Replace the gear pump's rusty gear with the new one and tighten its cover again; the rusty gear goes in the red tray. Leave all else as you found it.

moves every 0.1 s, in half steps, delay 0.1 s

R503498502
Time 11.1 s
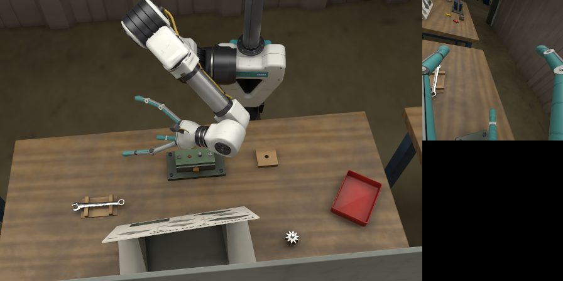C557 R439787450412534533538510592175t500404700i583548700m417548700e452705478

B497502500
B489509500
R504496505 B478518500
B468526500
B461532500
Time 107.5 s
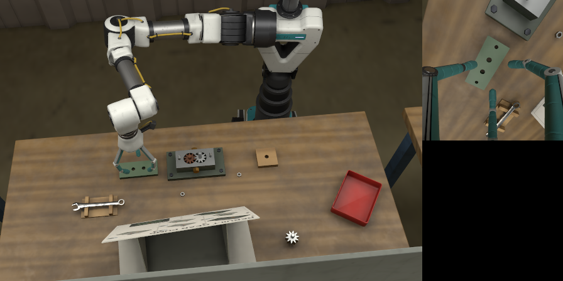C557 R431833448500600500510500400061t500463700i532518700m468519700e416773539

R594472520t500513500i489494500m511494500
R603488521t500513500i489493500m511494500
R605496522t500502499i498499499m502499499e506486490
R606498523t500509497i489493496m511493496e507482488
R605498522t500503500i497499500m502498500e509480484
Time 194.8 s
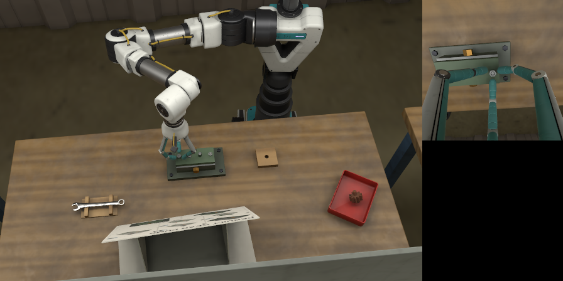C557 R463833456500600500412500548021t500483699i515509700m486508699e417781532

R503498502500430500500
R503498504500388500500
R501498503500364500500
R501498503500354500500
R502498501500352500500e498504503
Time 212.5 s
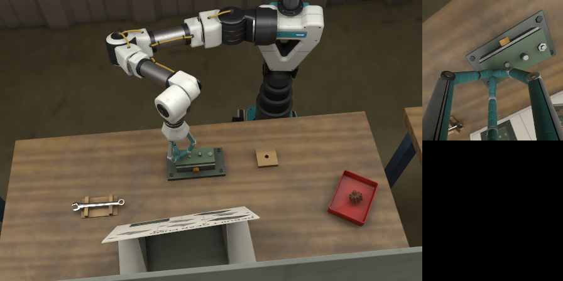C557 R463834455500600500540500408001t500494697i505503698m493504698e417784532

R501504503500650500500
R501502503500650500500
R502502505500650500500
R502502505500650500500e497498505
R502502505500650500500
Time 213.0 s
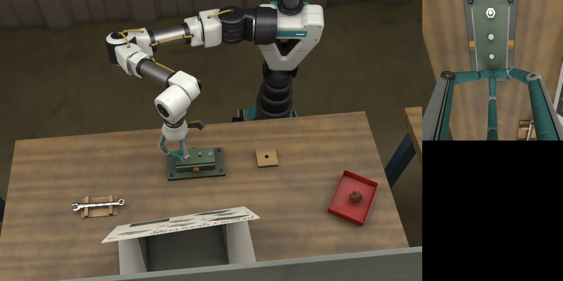C557 R463834455500600499439499421001t500494697i505504698m493504698e417784532

R503502504501650498500
R503502504501650498500
R503502504501650498500e500494504
R504502505500644500500
R504502505502612501500t500502499i494496497m506497497
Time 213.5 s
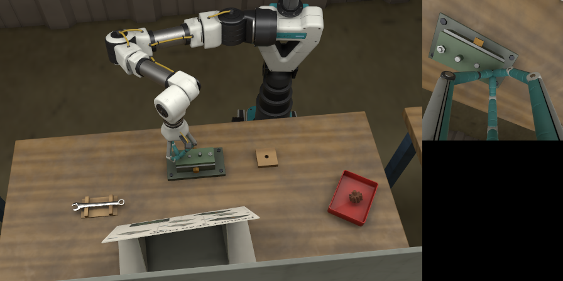C557 R463834455500600500401500515001t500494697i505503698m493504698e417783532

R504502505500576500500t500495501i503501500m498501500
R505502503500540500500t500490502i508505501m492504501
R505502503500518500500t500489502i509505502m491505502
R503502502t500489503i509506502
Rt500497501i504502501
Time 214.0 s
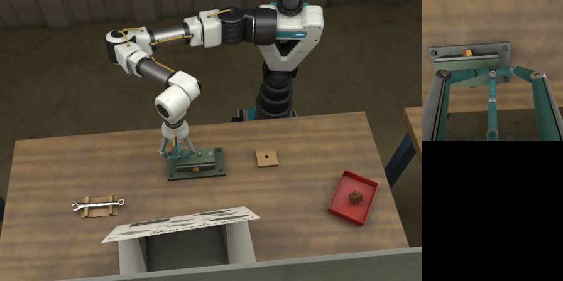C557 R463835456500600500412500548021t500483699i514508699m485508699e417783532

Rt500501500i501500500
Ri499499500
R503496502500474500500
R503496502500430500500
R503498502500388500500
R501498503500364500500
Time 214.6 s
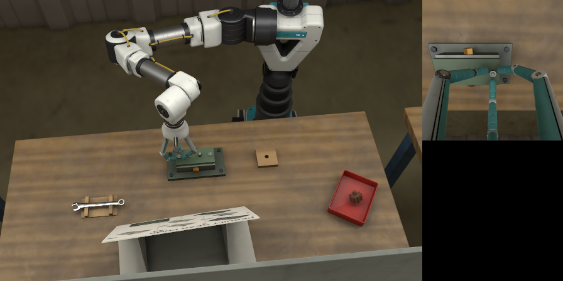C557 R463835456500600500404500528021t500483699i515508699m485509699e417783532

R501498503500354500500
R501496503500350500500e498502503
R503498502500350500500
R503498502500350500500
R502496501500350500500
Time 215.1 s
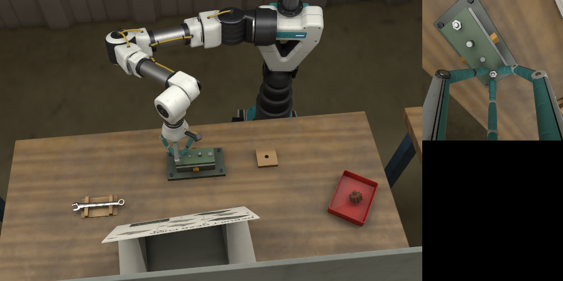C557 R463835456500600500428500431021t500483699i515508699m485509699e417784532

R501496503500350500500e500500504
R502496501500350500500
R503498502500350500500
R503500502500350500500
R502500501499350502500
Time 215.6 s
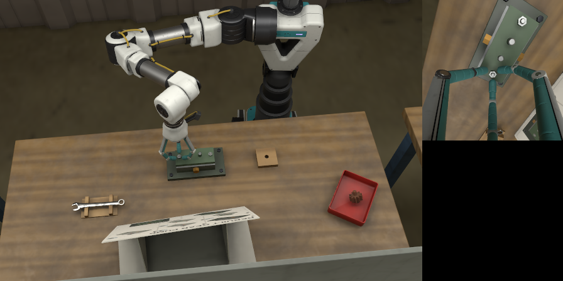C557 R463835456500600500526500403021t500483699i515508699m485509699e417784532

R502498501499350502500e499500502
R503496504499350502500
R503496502500350500500
R502496501500350500500
R501498503502350501500
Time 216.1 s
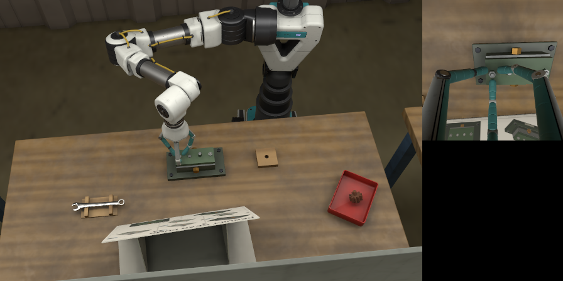C557 R463835456500600500597500476021t500483699i515508699m485509699e417784532

R501498503500350500500
R503498502500350500500e500502500
R503498502500352500500
R503496502500352500500
R503496502500350500500
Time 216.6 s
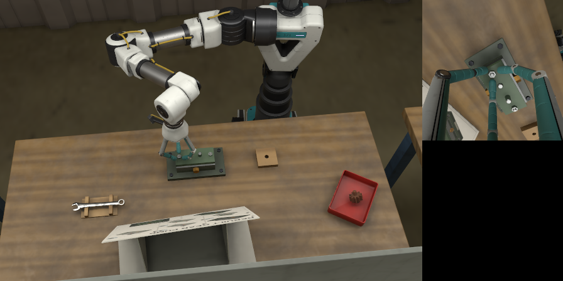C557 R463835456500600500568500574021t500483699i515508699m485509699e417785531

R503496502500370500500t500505500i496498500m504498500e498502503
R501498503500404500500
R502498501500442500500t500505500i496498500m504498500
Rt500501500i496498500m504498500
Ri496498500m504498500
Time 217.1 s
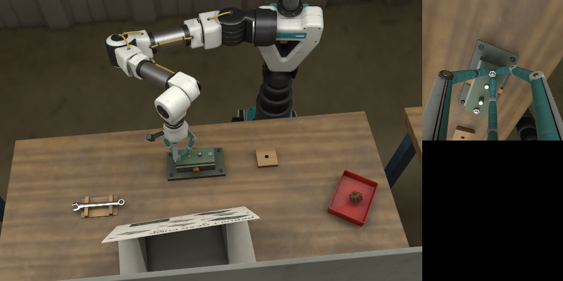C557 R463835456500600500500500600013t500488700i511506700m489507699e417785531

Ri499500500m504498500
Rt500503499i497498499m503498499
Rt500508497i491495496m507496496
R503498504499508502500t500512496i486492494m512493494
R503496504499548502500t500512496i484491493m514492494
R503496504500592500500t500512496i484491493m514491494
